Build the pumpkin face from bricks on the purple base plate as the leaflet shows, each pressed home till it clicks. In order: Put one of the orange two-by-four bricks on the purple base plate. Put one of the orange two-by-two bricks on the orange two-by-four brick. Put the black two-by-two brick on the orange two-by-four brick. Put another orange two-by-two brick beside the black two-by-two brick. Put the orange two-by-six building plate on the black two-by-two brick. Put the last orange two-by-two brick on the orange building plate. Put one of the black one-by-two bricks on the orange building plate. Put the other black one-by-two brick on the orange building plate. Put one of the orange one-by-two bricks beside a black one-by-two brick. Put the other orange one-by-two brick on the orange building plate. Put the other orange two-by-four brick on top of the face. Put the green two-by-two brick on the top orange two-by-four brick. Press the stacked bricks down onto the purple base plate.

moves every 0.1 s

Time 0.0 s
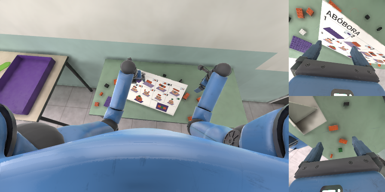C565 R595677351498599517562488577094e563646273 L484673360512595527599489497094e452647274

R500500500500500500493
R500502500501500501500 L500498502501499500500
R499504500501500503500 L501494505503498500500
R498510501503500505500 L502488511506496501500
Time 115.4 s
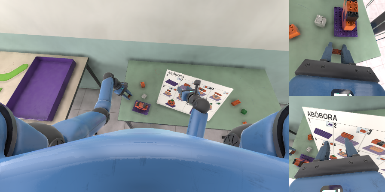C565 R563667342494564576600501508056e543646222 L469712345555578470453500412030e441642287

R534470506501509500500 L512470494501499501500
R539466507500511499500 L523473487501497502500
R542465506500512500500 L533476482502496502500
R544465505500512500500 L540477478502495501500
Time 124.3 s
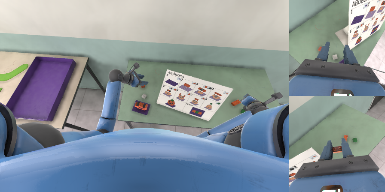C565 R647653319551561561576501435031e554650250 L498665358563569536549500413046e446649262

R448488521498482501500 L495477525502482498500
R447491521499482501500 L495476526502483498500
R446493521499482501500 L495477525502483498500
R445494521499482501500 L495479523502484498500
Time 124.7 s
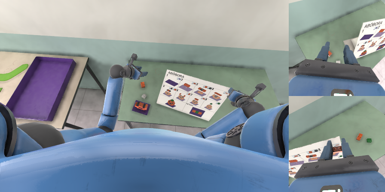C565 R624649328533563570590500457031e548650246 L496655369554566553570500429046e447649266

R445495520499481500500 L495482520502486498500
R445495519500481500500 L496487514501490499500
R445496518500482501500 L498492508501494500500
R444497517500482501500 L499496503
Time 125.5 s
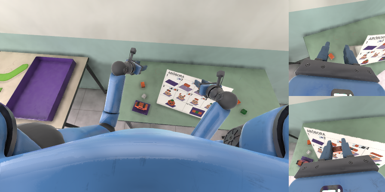C565 R578647341495564577600501506031e544649237 L495650374547564561579500439046e449648269

R442508509501481502500
R443511507500481502500
R443514505500481501500
R444517502501480501500
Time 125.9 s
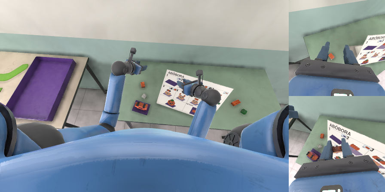C565 R550652344470563572593502537031e546649233 L495650374547564561579500439046e449648269

R445519499501480501500
R445522497500481501500
R446523496500482501500
R447525495500482501500
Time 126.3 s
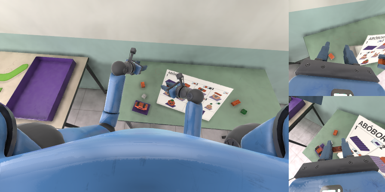C565 R526662342451563561579502561031e549649231 L495650374547564561579500439046e449648269

R449526494500482501500
R451528493501483501500
R451530492501483501500
R452531490501484500500
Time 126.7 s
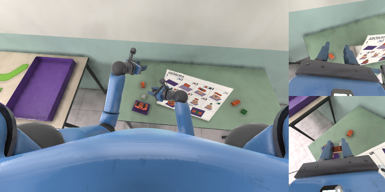C565 R505674339437562547561502579031e553649233 L495650374547564561579500439046e449648269

R454532489501484500500
R455533489501485500500
R456534489500486500500
R458534489500486500500
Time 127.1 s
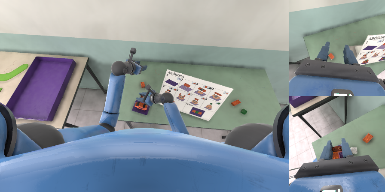C565 R485688334429562532542501591031e554650239 L495650374547564561579500439046e449648269

R463532490501487500500
R476529493501492500500
R488525497500496500500
R496520499
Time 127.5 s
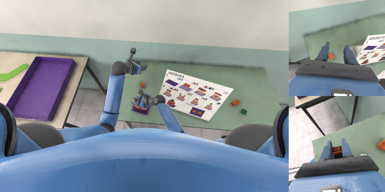C565 R477699332426562525532500595031e553650245 L495650374547564561579500439046e449648269

R499515500
R500508500
hold
hold
R502502499
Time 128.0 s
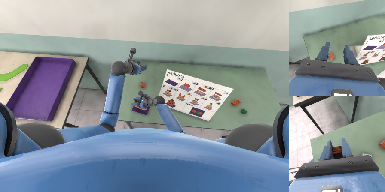C565 R476703332426562525532500595031e552650246 L495650374547564561579500439046e449648269

R504504498501500501500
R503505498
R501504500
R500503500
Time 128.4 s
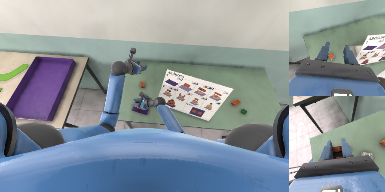C565 R477705331425561525532500595031e552650245 L495650374547564561579500439046e449648269

R500503500
R499504500
R499507500
R499508500499500499500
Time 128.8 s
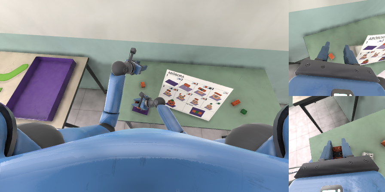C565 R477706332425561525532500595031e552650246 L495650374547564561579500439046e449648270

R498512500
hold
R499511500
R500507499
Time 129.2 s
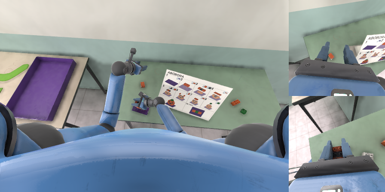C565 R476706333425562525532500595031e552650248 L495650375547564561579501439046e448648270

R501503499500500500500
R501502499
hold
hold
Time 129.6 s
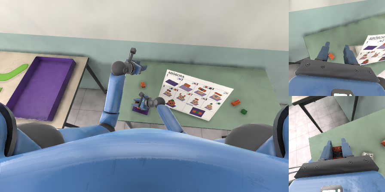C565 R477706331426562525532500595031e552650246 L495650374547564561579500439046e449648269

hold
R501502499500500500516
hold
hold
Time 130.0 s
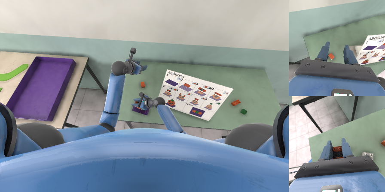C565 R477706332425562525532500595032e552650246 L495650374547564561579500439046e449648269

hold
hold
hold
R500498500 L501499499500500500509
R500494500 L505499497500502500500
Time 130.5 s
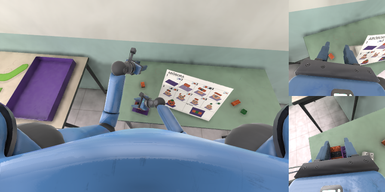C565 R477706331425562525532500595047e552650245 L495650374547564561579500439046e449648269

R502488500 L512498494499504500500
R505479500 L522496489499506501500
R510473500500502500500 L528494485499508501500
R520474503500505500500 L523495488499507501500
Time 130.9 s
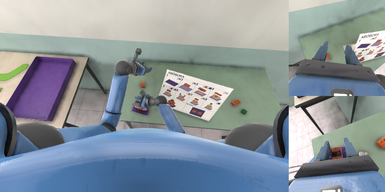C565 R480698331426562526533500594047e553650243 L504648370551565556574500432055e451648270

R531476507500508500500 L516496492499504501500
R539477510500511500500 L508498496
R542477511500513500500 L502500499500501500500
R543477512499513499500
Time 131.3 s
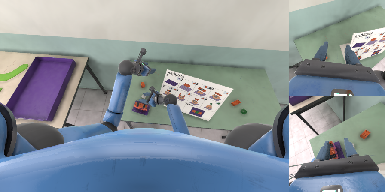C565 R496687335431562538548500588047e554649235 L508647368553566553571500429055e451647271

R544477512499513499500
R545476512500513500500
R545477511500513499500
R545477511500513499500
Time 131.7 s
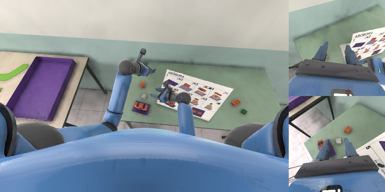C565 R516677340440563550564500577047e551649231 L508648368553566553571500429055e452647271

R544476512500513500500
R544476512499513500500
R545476512499513499500
R546477512500513499500
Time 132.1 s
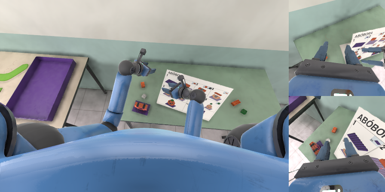C565 R536666345451563560578500563047e548649234 L508648368553566553571500429055e452647271

R546477512500513499500
R545476511499513499500
R544476511499512500500
R541479510500511500500
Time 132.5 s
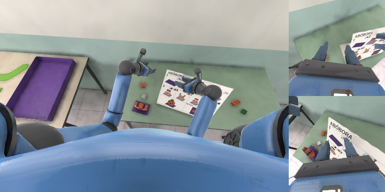C565 R556656349464564568588501547047e548650242 L508648368553566553571500429055e452647271

R535482508500510499500
R524487505499507499500
R515492504500505500500
R507496502
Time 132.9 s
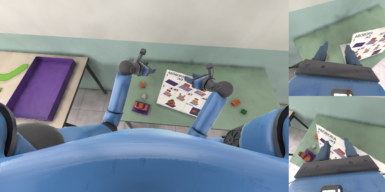C565 R567650352472564571593500537047e551650248 L508648368553566553571500429055e451647271

hold
hold
hold
B500499500
B500495500
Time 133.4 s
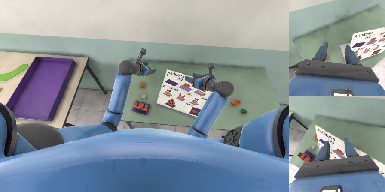C565 R568650352472564571593500536047e551650248 L508648368553566553571500429055e452647271

B499490500
B498484500
B498479500
B498474500
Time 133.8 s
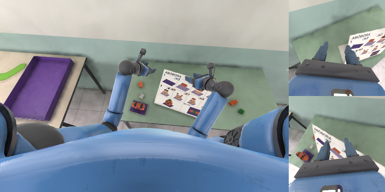C565 R568649352472564571593500536047e552650248 L508648368553566553571500429055e452647271

B497469500
B497465500
B497461501
L501499499 B496458501
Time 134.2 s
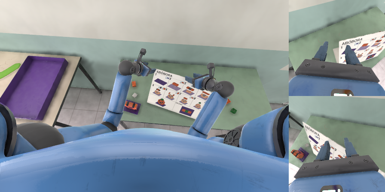C565 R568649352472564571593500536047e551650248 L508648368553566553571500429055e452647271

B495455500
B495452500
B496449500
B496446500
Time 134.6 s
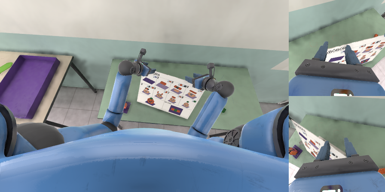C565 R568649352472564571593500536047e551650248 L508647368553566553571500429055e452647271

B495445500
B495444501
B495443501
B495443500
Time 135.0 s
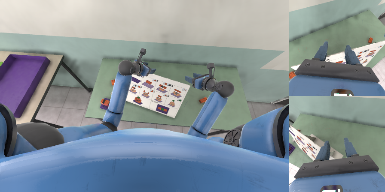C565 R568650352472564571593500536047e551650248 L508647367553566553571500429055e452647271

B494444500
B495445500
B495446501
B495448501
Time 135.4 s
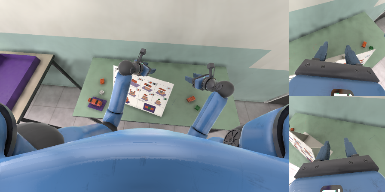C565 R568650352472564571593500536047e551650248 L508647368553566553571500429055e451647271

B495450500
B496453500
B496456500
B497460500
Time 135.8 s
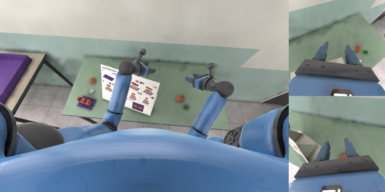C565 R567650352472564571593500536047e550650248 L508647368553566553571501429055e451647271

B497464500
B497468500
B497472500
B498477501
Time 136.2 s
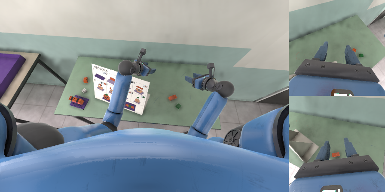C565 R567650352472564571593500536047e550650248 L508647367553566553571500429055e451647271

B499482501
B499488500
B499493499
hold
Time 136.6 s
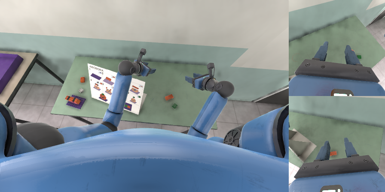C565 R567650352472564571593500536047e550650248 L508647367553566553571501429055e451647271

hold
hold
hold
hold
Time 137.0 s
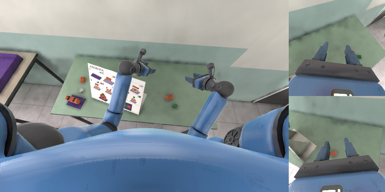C565 R568649352472564571593500536047e551650248 L508647368553566553571500429055e452647271

L505503499499501502500
L510508497499502503500
L517516495498503506500
L524523493497505509500
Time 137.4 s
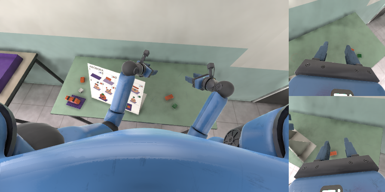C565 R568650352472564571593500536047e551650248 L512651366551570551569503427055e453647272

L531528492496506511500
L535532491496506512500
L535534490497507511500
L532536489498507508500
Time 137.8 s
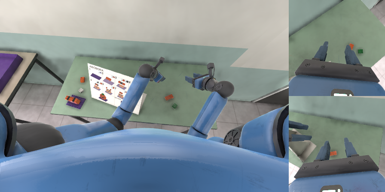C565 R568650352472564571593500536047e551650248 L527666362542580542560510421055e460645275

L529538487498507505500
L527539486499507502500
L524540486500507499500
L521542485500508497500
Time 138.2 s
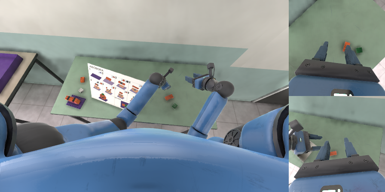C565 R568650352472564571593500536047e551650248 L539683357543583536551511415055e464645274

L519544485499507493500
L516544484499507490500
L511539485500506489500
L508533487500505489500
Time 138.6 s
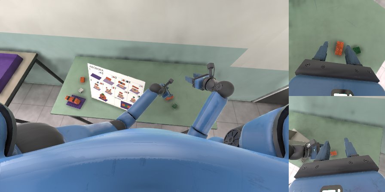C565 R568650352472564571593500536047e551650248 L546702350556577530542505409055e462646272

L504524491499503491500
L501514495500502494500
L501506497500501497500
hold
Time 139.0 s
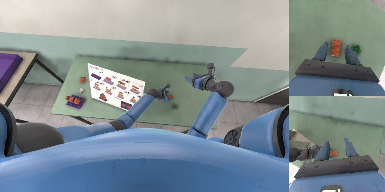C565 R568650352472564571593500536047e551650248 L548710347564572528539500408055e461646271

L500499500
hold
hold
hold
L502504501
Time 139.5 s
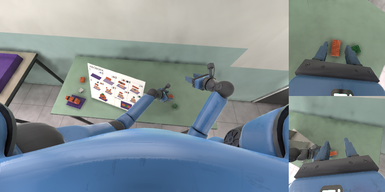C565 R568650352472564571593500536047e551650248 L548710347564572527539500408055e461646271

L505509503
L506515504500499500500
L507518503
L505516502
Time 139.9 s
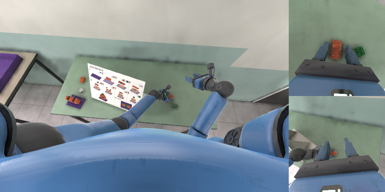C565 R568650352472564571593500536047e551650248 L550716348564572528540500408055e465644275

L503511502
hold
L500501500
hold
L499500500500500500460
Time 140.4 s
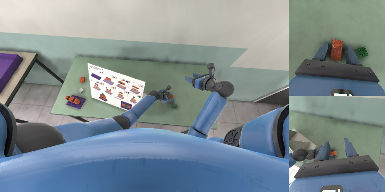C565 R568650352472564571593500536047e551650248 L551719349564572528540500408055e467643277

L500499500500500500460
L500500500500500500460
L500500500500500500460
L500499500500500500466
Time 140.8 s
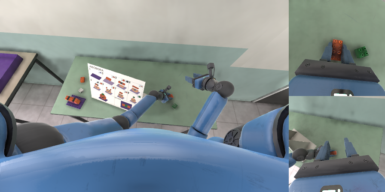C565 R568650352472564571593500536047e551650248 L551719349564572528540500408031e467643277

hold
R501500500500500500509 L500499499
R505502498500501500500 L500494500
R511506496500503500500 L500486500
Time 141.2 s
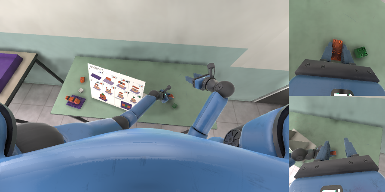C565 R569650352473564572593500536047e551650248 L551718349564572528540500408031e466643277

R522512493500507500500 L498476498
R532517490500509500500 L496470493
R540520488501511500500 L489469483500501498500
R545522487501513500500 L482472472501502497500
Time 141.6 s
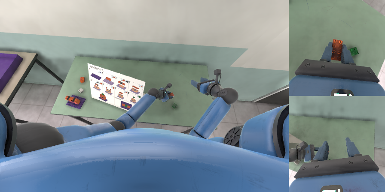C565 R582657348482564575597500523056e548650245 L549706345565571528539500408031e460647269

R546524486500513500500 L477472465502502497500
R546524486500513500500 L475471462501502497500
R546524486500513499500 L474472462501502496500
R546524486500513499500 L471474463501503497500
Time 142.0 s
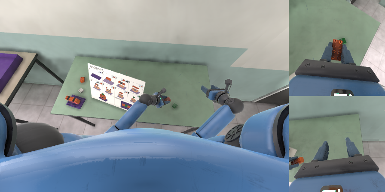C565 R602668342496563577600501504056e547650245 L538693329569567528537500407031e446650252

R547524486500514500500 L464478468500505499500
R547524485500514500500 L458484475499507501500
R547525485500513499500 L455492484499508503500
R547524486500513499500 L457499492499508504500
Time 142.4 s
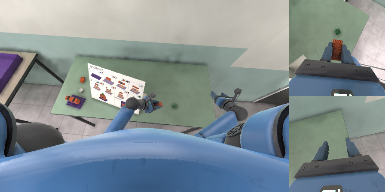C565 R623678335512563577599501484056e549650247 L520686318570568521528500404031e436649238

R547524486500513499500 L468502498499506504500
R547524486500513499500 L481503501499504503500
R547524485500514500500 L492503501499502502500
R547524485500514500500 L498501501
